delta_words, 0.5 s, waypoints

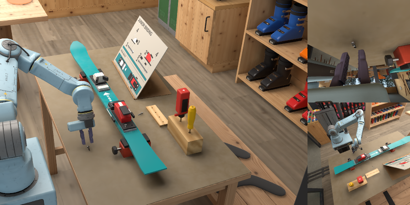R -210 1033 1284, 18 89 -41, 92 0 39, 21. Base. Camera 1069, 3 55 84, 100 -5 0

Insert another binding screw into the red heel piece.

R left 2 down 26 near 3 cw 1 B500500500
